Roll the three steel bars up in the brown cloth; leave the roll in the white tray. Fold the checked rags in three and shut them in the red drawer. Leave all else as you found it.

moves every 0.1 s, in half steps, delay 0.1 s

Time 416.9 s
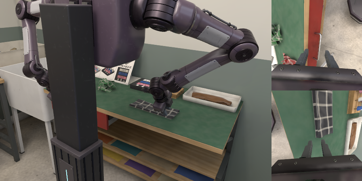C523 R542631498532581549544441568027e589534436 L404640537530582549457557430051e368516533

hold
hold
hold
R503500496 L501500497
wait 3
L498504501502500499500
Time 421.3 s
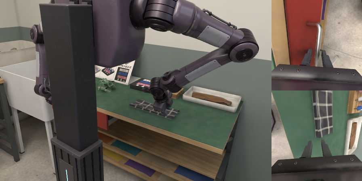C523 R543631498532581549544441568027e590534436 L405672557532579552459562433030e380544534

hold
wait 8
L500498496
L496496493
L494496487
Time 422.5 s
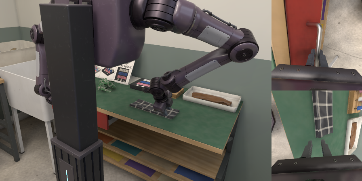C523 R543631498532581549544441568027e590534436 L405672557532579552459562433012e380544534

R500498496 L490496480
L483496470
L477498458
L466498441
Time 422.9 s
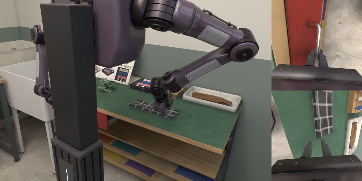C523 R543631498532581549544441568027e590534436 L405672557533578554459563434012e380545533

L457498427
L454498420
L454498420
L454498420
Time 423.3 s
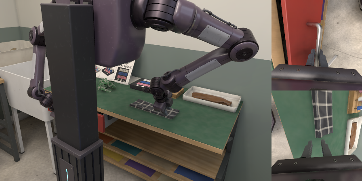C523 R543631498532581549544441568027e590534437 L400672548533577554460563434012e379546530

L454498420e497514479
L453498418
L453498418
L452498417
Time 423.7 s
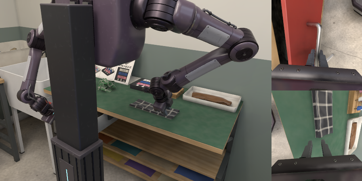C523 R543631498532581549544441568027e590534436 L392672536533577554460563434012e378550525

L453498418
L453498418e486510458
L454498420
L457498423
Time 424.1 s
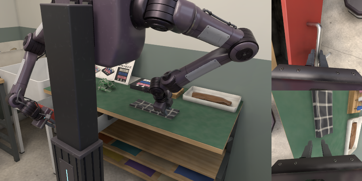C523 R543631498532581549544441568027e590534436 L384672523533577554460563434012e376554515

L462498432
L470498443
L477498453
hold
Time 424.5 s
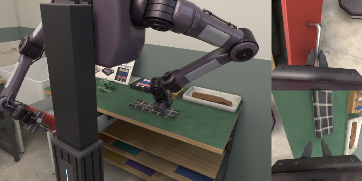C523 R543631498532581549544441568027e590534436 L379672515533578554460563434012e375556510

L489498472
hold
hold
L494498483
L498498487
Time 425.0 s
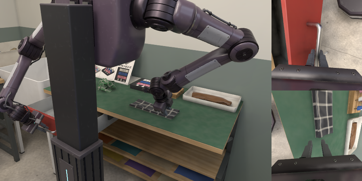C523 R543631498532581549544441568027e590534436 L378672513533578554460563434012e375557508

L501498493
L503498496
L503498496
hold
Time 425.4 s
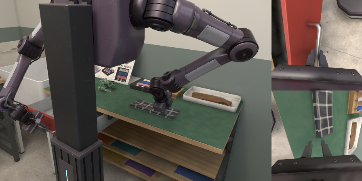C523 R542631498532581549544441568027e590534436 L378672513532578553459562433012e375556510

L503498496
hold
L503498496500500500520
hold
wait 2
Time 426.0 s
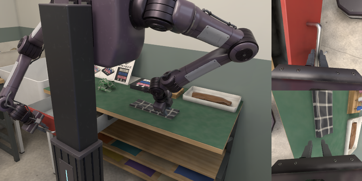C523 R543631498532581549544441568027e590534436 L378672513532579553459562433012e375555510

hold
hold
hold
L498498496
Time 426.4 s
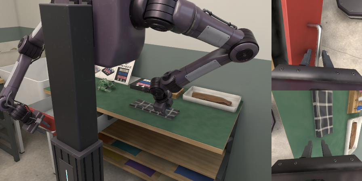C523 R543631498532581549544441568027e590534436 L378672513532579553459562433032e375555510

L497494495
L495484489
L492474484500500500503e485480501
L489464478498500501500e477470503
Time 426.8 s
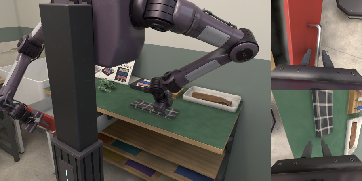C523 R543631498532581549544441568027e590534436 L377669512532579553459562433032e374555511

L489456477498500501500e475462508
L493446486496500504500e471446523
L503438496492500506503e474430542
L511430508487500506500
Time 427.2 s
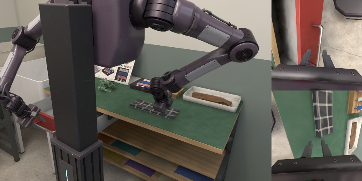C523 R543631498532581549544441568027e589534436 L375659508530581550457558431038e369546513

L518424518484500508500
L522424522481500512500
L527428527481500512500
L535438534482500509500
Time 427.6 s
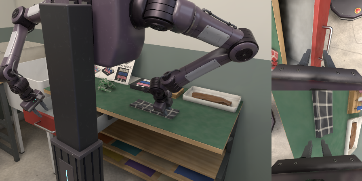C523 R543631498532581549544441568027e589534436 L379643513523589539453545424038e366524527

L541448542484500508503
L545456551484500508500
L547462555482500509500
L545466551485500510500
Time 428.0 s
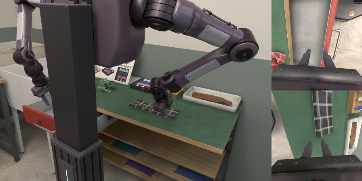C523 R543631498532581549544441568027e589534436 L388632524517595527451532419038e368500533

L539470543487502509500
L527478531489500505500
L516484519493500504500
L507492505
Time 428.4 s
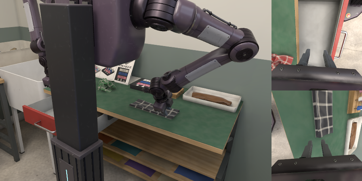C523 R543631498532581549544441568027e589534436 L396626533511598518449522417041e371486532

hold
hold
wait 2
R502500499498500501500 L513498500
R500500500497500504500 L527498500
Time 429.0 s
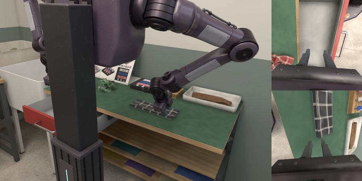C523 R543631498532581549544441568027e589534435 L396626534511598517449521417041e371485532

R499502503496500504500 L546498502
R501502506492500506500 L564498504499500503497
R504504507490500507500 L581500507497502504500
R505504506488500508503 L592500506
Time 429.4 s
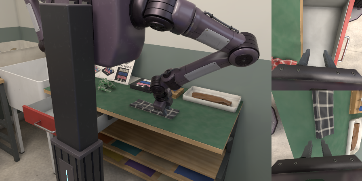C523 R542631499529584546546446570027e589537430 L406626535510598517449520417041e370487532

R504502509488500508500 L595498507498500501500
R506502508488500508505 L595498507498500501500
R504502509487500509500 L593500508496502502500
R504502507487500509504e484528508 L593500508
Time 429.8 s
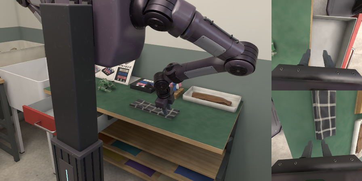C523 R544632502524589538549455575029e586543425 L427626537509598516448518417038e368500534

R504502507487498506500e487524513 L593498508
R504504507487498506500 L592498506496500502500
R504502507488500508500 L592500506497502504497
R504502507487502509500 L592502506499502503500
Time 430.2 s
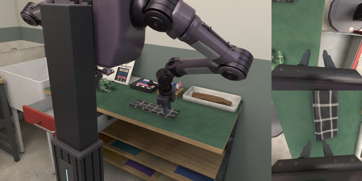C523 R545633504519594529551465579033e583548428 L448626539509599513447516417038e373523538

R504504507488500508503 L587504504499502503500e579590524
R502504508490500507500 L583508501496502502500
R503504505490500507500 L579512497496500502500
R501504506491500504500 L573518495e583550515
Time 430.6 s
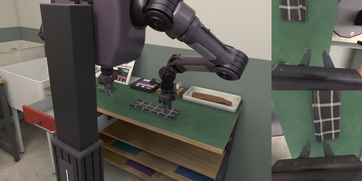C523 R545634506512597519553477582036e581550434 L470627541508599511446513417035e394547543

R501506506493500504500 L571520494499500503500e583528524
R501506506494500505500 L569520495496500502500e583512528
R503506505492500506500 L569520495496500502500e582504526
R500506504491500504500 L566520494e580508517
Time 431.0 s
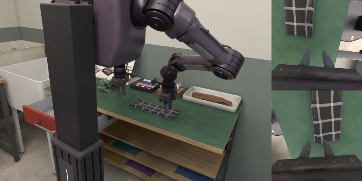C523 R546635508509599514554483583036e580550437 L484631541506599509446511417035e407550547

R500504504493500504500 L560518495498500501500e570512506
R500504504496500504500 L551516495498500501500
R502502504497500504500 L538510495
R500502500498500501500 L523506497500500500500
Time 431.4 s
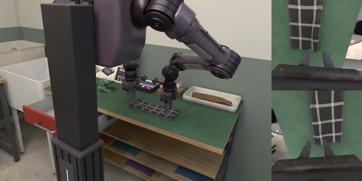C523 R546637509505599509554490583036e579551441 L497636540505600507446509416035e422553549

R497500499 L510502497
hold
hold
hold
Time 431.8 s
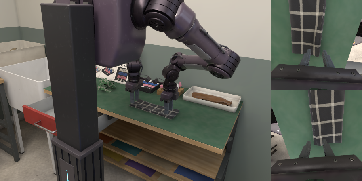C523 R546637510505600508554491583036e579551441 L501637540504600507446509416035e426554549

hold
hold
L497500499
R498498501
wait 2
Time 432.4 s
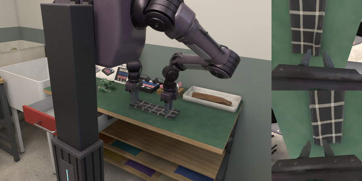C523 R546637510505600508554491583036e579551442 L501637540505600507446509416035e426554549

hold
R501508497 L499508503
R502516499 L499516503
R500522500 L498522501
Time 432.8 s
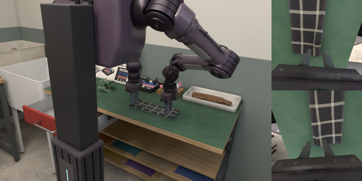C523 R546639510505600508554491583036e579551442 L500639540504600507446509416035e426554548

R500524500 L500524500
R500522500500500500500 L499522498
R499520498 L499518498
R496514497 L499514498
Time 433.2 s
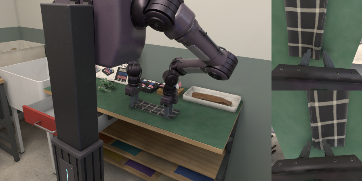C523 R547644510505600507554491583036e577553442 L501644541504600507446509416035e426555547

R497510499 L498510496
hold
R499500498
hold
hold
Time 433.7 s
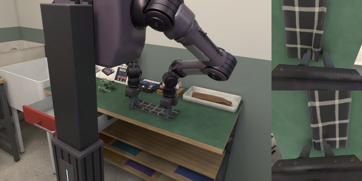C523 R546646510505600507554491583036e577553442 L501645540505600507446509416035e426556547

R499500498500500500495 L500500500500500500496
hold
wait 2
L497500499
hold
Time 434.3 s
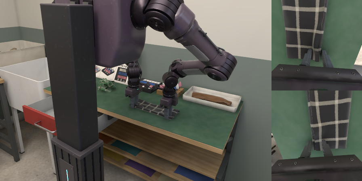C523 R546646510505600507554491583031e577553442 L501645541505600507446509416031e426556547

R499500498500500500495 L497500499500500500495
L500500500
R500500500500500500495 L501500502500500500495
R501500502 L501500502
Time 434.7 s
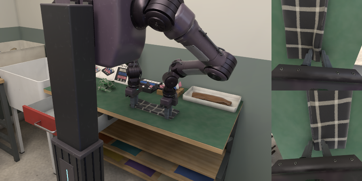C523 R547646510505600507554491583022e577553442 L501646541505600507446509416022e426556547

R502500504500500500495 L501500502500500500496
R502500504 L502500504
R504500503500500500494 L502500504500500500495
R504500504 L502500504
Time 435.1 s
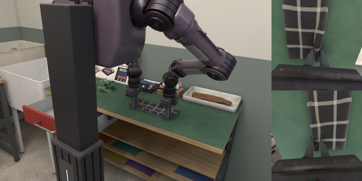C523 R547645511505600507554491584014e577553442 L501645541504600507446508417014e426556547

R504502504500500500496 L503500505500500500495
R504502504 L503500505
R504502504502500499496 L503502505502500499496
R504502504 L503500505
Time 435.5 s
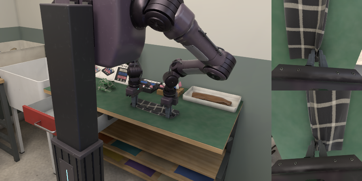C523 R547645512504600507554492584008e577553443 L501645542504600507445508417010e427556547

R507504505 L503500505500500500495
R507504505 L503502505500500500495
R507504505 L503502505
R507504505 L503500505
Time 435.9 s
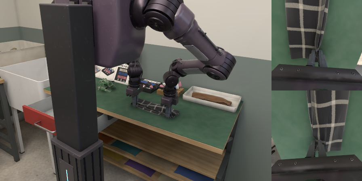C523 R547645512504600507554491584008e577553443 L502645543504600507445508417008e427555547

R507504505
L502502504
hold
hold
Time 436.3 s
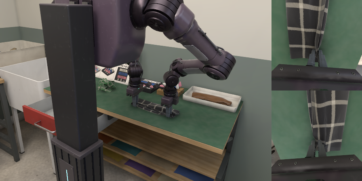C523 R548645513504600508554491584008e577553444 L502645543504600507445508417008e428555547

hold
R504502503 L501500502
R504498503 L501496502
R505494502 L501492502
R505490502 L501488502
R504484503500502500500 L501482502
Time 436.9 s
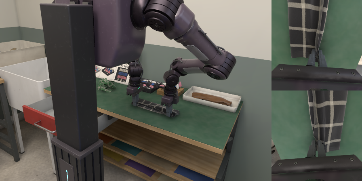C523 R548644513504600507554491584005e577553444 L503644544504600507445508417008e428555547

R504480503 L501478502498500501500
R503474505498500501495 L502474504
R503472505496500502500 L504472503498500501500
R503476505 L503476505497500504500
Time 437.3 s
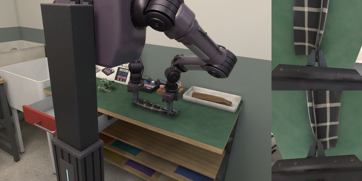C523 R549640514504600506554493584004e577552444 L503640545504600506446507416008e428554549

R505480506498500501500 L504478504e517482512
R504484504 L504484503e513480513
R501488502498500501500 L501490502e508486512
L499494498498500501500e505494506
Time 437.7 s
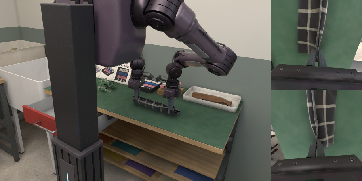C523 R550636516503600505554494584003e578550446 L504636546503600505445506416008e430551551

Le504496503
hold
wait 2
R500494500 L499496498
R500490500e505486511 L500490500e506486508
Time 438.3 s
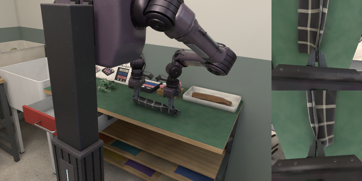C523 R550635516502600504554495584003e578550447 L504635546502600504445505416008e431550551

R501482502e509480513 L501482502e509478513
R503476501e509480513 L502476504e509478513
R501470502498500501500e511474517 L502470504498500501500e510474515
R502466504e511468522 L502466504e512468516
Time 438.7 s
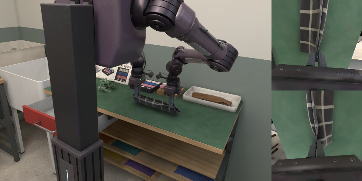C523 R550632516503600504554495584003e580547448 L505632547503600504445505416008e432546554

R502466504496500502500e510466520 L502466504498500501500e513466518
R500466500e512464519 L499466503496500502500e513464518
R500464500496500502500e511464517 L498464501e512464516
R502464499e510464515 L499464498497500504500e513464513
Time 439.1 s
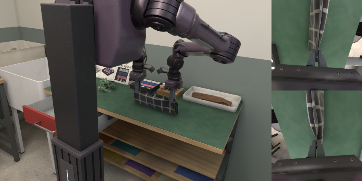C523 R551625517501600503555497584003e582539452 L505625548502600502445503416008e434539558

R499468498498500501500e507468514 L499468498e514470511
R498474496498500501500e505474511 L498474496498500501500e509476509
R499480498496500502500e503480510 L498480496498500501500e508480507
R499486498e502484508 L499486498e509484505
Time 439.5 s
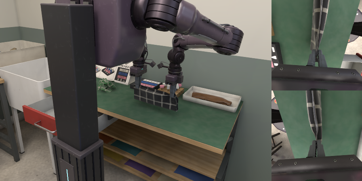C523 R551618517500600501555499584003e585532454 L505618548500600501445501416008e435532560

Le505492502
hold
hold
hold
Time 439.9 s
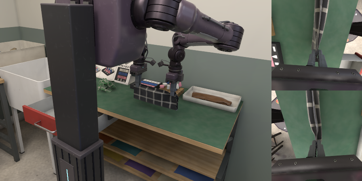C523 R551616518500600500555500584003e585530455 L505616548500600500445500416008e436530561

hold
hold
hold
hold
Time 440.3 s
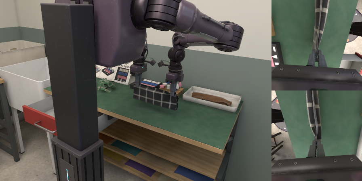C523 R551616517500600500555500584003e585530455 L505616548500600500445500416008e436530561

hold
hold
hold
hold
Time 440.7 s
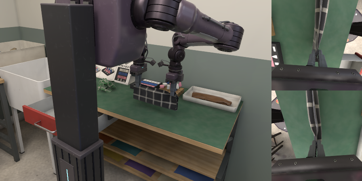C523 R551616517500600500555500584003e585530455 L505616548500600500445500416008e436530561

hold
hold
B498503500
B495509500
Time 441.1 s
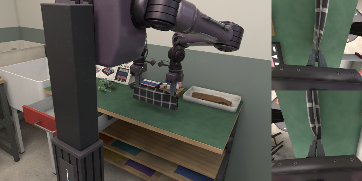C523 R551616517500600500555500584003e585530455 L505616548500600500445500416008e436530561

B491517500
B488524501
B484531501
B480537501
